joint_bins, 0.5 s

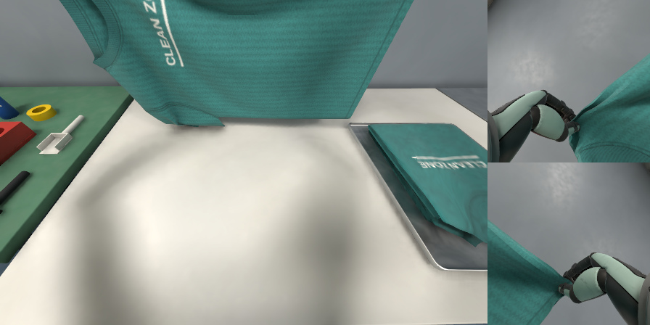R joints 97 64 -13 89 65 -85 50, 699 -311 426, 76 0 -65, 65 1 76, 0, tips 15 35 103, 19 46 106, 5 44 104. L joints 97 64 -12 90 65 -87 52, 694 309 426, 76 1 -65, -65 0 -76, 1, tips 15 -34 103, 19 -47 106, 5 -47 105. Torso joints 91. Base. Head 0 30. Camera 267 0 375, 63 0 -77, 0 -100 0

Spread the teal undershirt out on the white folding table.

86 152 144 183 151 106 167 0 128 128 128 128 128 128 128 128 128 88 152 144 181 152 106 166 0 128 128 128 128 128 128 128 128 128 128 128 128 128 128 128
